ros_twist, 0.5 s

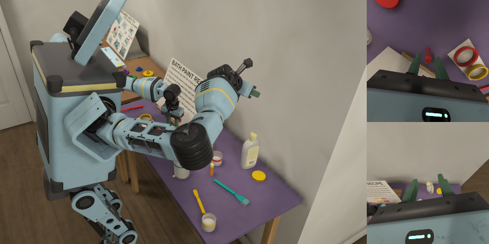R 560 -307 488, 80 16 -58, 21 -98 2, 50. L 454 126 68, -1 0 -100, -54 84 1, 33. Base. Camera -166 -1075 1127, 39 69 -61, 87 -49 0

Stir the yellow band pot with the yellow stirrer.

right_twist: {linear: {x: 0.000, y: 0.000, z: 0.000}, angular: {x: 0.00, y: 0.00, z: 0.00}}
right_gripper: {position: 0.050}
left_twist: {linear: {x: -0.001, y: 0.000, z: 0.063}, angular: {x: 0.00, y: 0.00, z: 0.00}}
left_gripper: {position: 0.050}
cmd_vel: {linear: {x: 0.000, y: 0.000}, angular: {z: 0.000}}
